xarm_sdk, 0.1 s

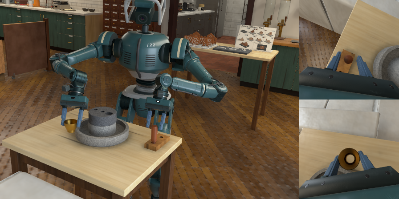R 643 -140 113, 56 9 -83, 16 -99 0, 57. L 520 197 105, 48 -3 -88, -7 -100 0, 49. Base. Camera 1740 467 676, -91 -22 -34, -26 97 5
right.set_servo_cartesian([643.0, -140.1, 112.7, 179.9, -34.4, 9.4])
right.set_gripper_position(440)
left.set_servo_cartesian([520.5, 197.2, 105.0, -179.8, -28.6, -4.0])
left.set_gripper_position(378)
base.move(0.0, 0.0, 0.0)

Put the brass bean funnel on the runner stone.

right.set_servo_cartesian([600.5, -105.6, 153.1, 179.9, -34.2, 13.9])
right.set_gripper_position(364)
left.set_servo_cartesian([520.7, 197.7, 86.9, -179.8, -28.6, -4.4])
left.set_gripper_position(363)
base.move(-0.1, 0.1, 0.0)
